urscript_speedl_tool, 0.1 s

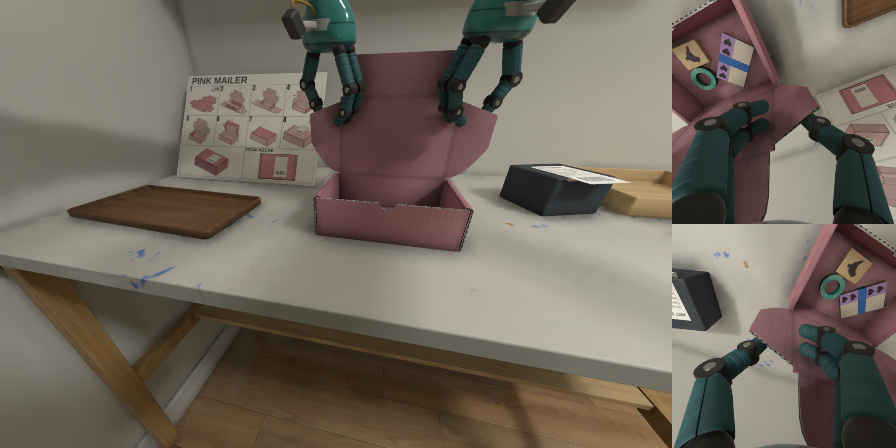R 212 10 393, 3 98 20, -97 8 -24, 33, tips 0 -26 146, 12 24 146, -12 24 146. L -9 12 442, 3 98 18, -79 -9 61, 33, tips 0 26 146, 12 -24 147, -12 -25 147. Base. Head 12 28. Camera 988, 0 47 88, 100 0 0

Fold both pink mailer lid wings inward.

speedl(in_tool([0.005, 0.027, -0.001, 0.00, -0.02, 0.72]), a=5) # right
rq_move(193) # right
set_thumb([0.000, 0.000, 0.000]) # right
set_index([0.000, 0.000, 0.000]) # right
set_middle([0.000, 0.000, 0.000]) # right
speedl(in_tool([0.005, -0.026, 0.002, 0.04, 0.02, -0.72]), a=5) # left
rq_move(195) # left
set_thumb([0.000, 0.000, 0.000]) # left
set_index([0.000, 0.010, 0.000]) # left
set_middle([0.000, 0.000, 0.000]) # left
set_base([0.000, 0.000, 0.00])
set_head([0.00, 0.00])
